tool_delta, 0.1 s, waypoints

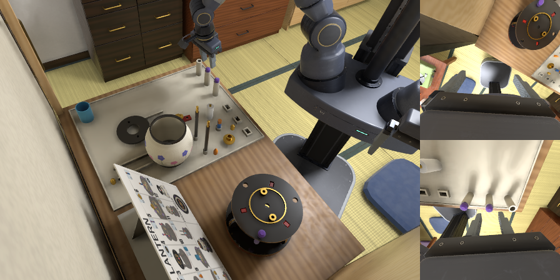R 44 740 888, 15 98 13, -67 0 75, 37. L 444 522 334, 0 100 0, -83 0 55, 110. Base. Camera 861, 5 81 58, 100 -7 0

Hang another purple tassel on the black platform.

R500500502500500500500 L499499500500500500500 B500500500
